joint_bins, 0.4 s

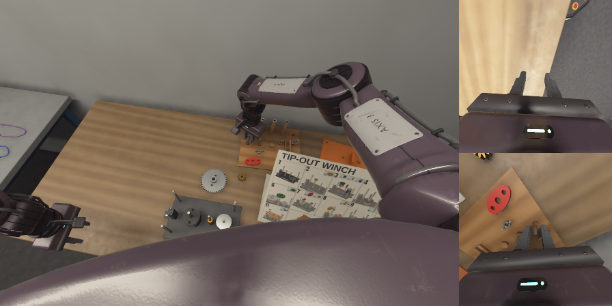R joints 77 11 -126 46 -52 15 2, 583 -173 897, 0 0 -100, 74 67 0, 22. L joints 74 91 -111 114 -54 -14 3, 295 416 962, 0 0 -100, -97 26 0, 39. Torso joints 921. Base. Head -10 60. Camera 122 -9 1615, 49 -9 -87, -17 -98 0

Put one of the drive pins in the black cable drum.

128 127 128 127 128 129 128 0 128 128 128 128 128 128 128 90 128 128 128 128 128 128
